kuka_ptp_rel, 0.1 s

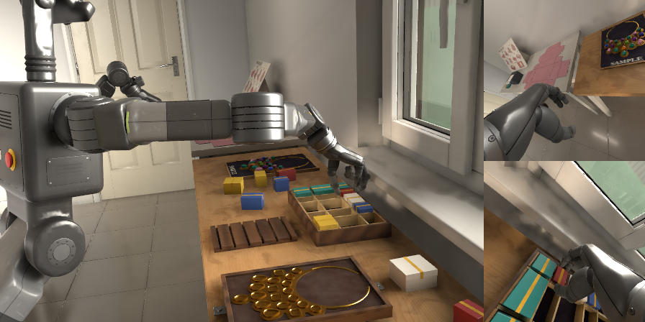R joints 100 60 -104 86 54 -62 74, 605 -440 49, 1 -1 -100, 81 -58 1, 35, tips 15 22 124, 24 72 125, 6 72 125, -10 42 56, -22 42 51. L joints 55 47 -19 115 49 -102 31, 516 301 172, 0 0 -100, -100 0 0, 47, tips 15 -16 125, 24 -78 125, 6 -78 126, -10 -40 66, -22 -39 59. Torso joints 192. Base. Camera -340 -1070 466, 65 71 -28, 72 -69 -8

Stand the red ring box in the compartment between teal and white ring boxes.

R: PTP_REL {A1 1.03, A2 0.11, A3 0.71, A4 0.67, A5 0.65, A6 -1.59, A7 -0.63}
R: GRIP(38.9)
R: SET_ring({ring_x 0.0, ring_y -1.6, ring_z 1.6})
R: SET_little({little_x 0.2, little_y -2.0, little_z 2.1})
